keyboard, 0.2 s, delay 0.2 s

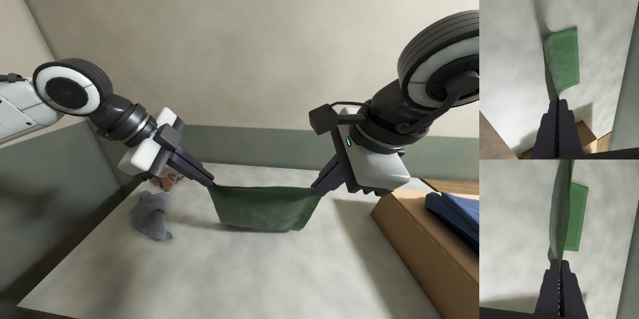R 174 238 265, -4 92 39, 12 -39 91, 3. L -78 238 299, 51 81 27, 12 -39 91, 2. Base. Head 6 31. Camera 1359, 0 52 85, 100 0 0

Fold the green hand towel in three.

R> a1 f5 s6 k1 L> a1 f4 s6 k1 x1
